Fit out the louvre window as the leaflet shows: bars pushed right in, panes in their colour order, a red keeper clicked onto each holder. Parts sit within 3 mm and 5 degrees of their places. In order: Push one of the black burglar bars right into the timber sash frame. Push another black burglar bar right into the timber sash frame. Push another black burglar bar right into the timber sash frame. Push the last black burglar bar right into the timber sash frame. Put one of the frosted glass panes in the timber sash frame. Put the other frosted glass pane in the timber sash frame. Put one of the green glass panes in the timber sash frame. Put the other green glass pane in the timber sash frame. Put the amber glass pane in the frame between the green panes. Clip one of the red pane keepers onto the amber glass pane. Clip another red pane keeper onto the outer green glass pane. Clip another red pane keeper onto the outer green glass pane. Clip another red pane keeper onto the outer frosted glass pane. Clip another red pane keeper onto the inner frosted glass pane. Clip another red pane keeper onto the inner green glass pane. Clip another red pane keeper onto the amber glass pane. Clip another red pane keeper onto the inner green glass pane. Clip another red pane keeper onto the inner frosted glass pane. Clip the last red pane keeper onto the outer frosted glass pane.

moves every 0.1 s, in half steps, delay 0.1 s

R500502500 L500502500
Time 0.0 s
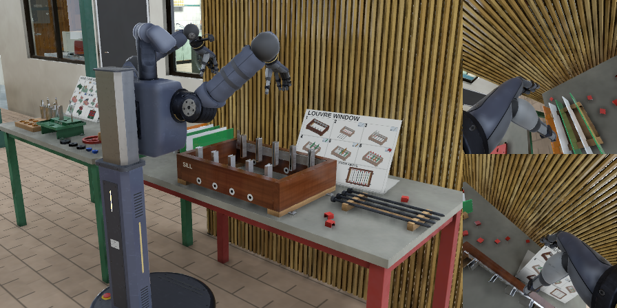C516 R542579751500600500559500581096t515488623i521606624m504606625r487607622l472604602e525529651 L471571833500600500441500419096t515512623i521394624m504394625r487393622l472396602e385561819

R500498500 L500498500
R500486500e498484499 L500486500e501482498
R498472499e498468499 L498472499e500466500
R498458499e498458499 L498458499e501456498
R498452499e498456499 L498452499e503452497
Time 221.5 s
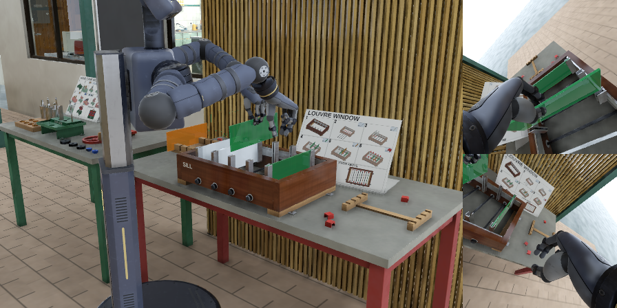C516 R533588602500600500581500559020t516529624i524564626m506565625r490540566l479539559e450560545 L520604709504600499427503568000t514462624i524447625m506446625r490457556l478458551e468541798

hold
hold
hold
hold
hold
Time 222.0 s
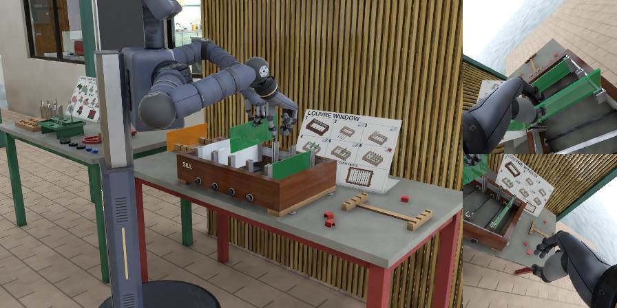C516 R533588602500600500581500559020t516529624i524564626m506565625r490540566l479539559e450560545 L520605708502600501426501567000t514462624i524447625m506446625r490457556l478458551e469541797

hold
L500504500
L500510500
L498514499499500502500
L498516499
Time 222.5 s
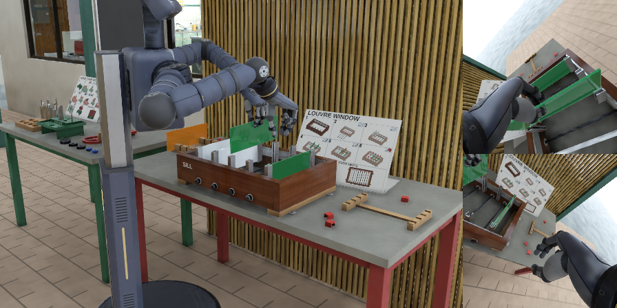C516 R533588602500600500581500559020t516529624i524564626m506565625r490540566l479539559e450560545 L520606708502600501426501567000t514462624i524447625m506446625r490457556l478458551e469542797

L500516500
L498514499
L495510496
L494506495
L497508497
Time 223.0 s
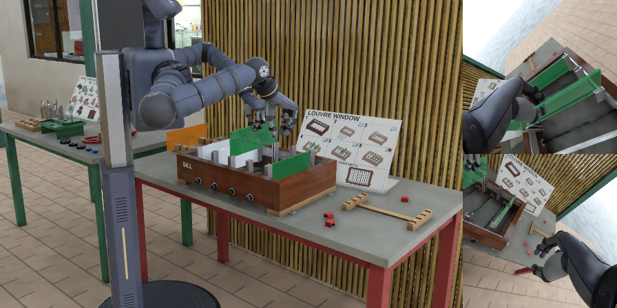C516 R533588603500600500581500559020t516529624i524564626m506565625r490540566l479539559e450560545 L519610708501600500426501567000t514462624i524447625m506446625r490457556l478458551e470544797

L498514499
L503522503499500502500
L504524506497500503500
L503516503
hold
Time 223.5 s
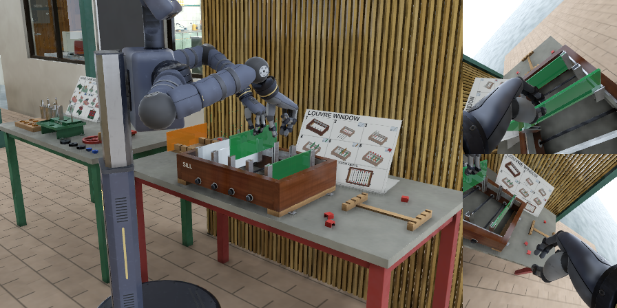C516 R533588602500600500581500559020t516529624i524564626m506565625r490540566l479539559e450560545 L520614708500600499426500567000t514462624i523447625m506446625r490457556l478458551e470548797

L500500500
hold
hold
hold
L498522499499500502500e503502497
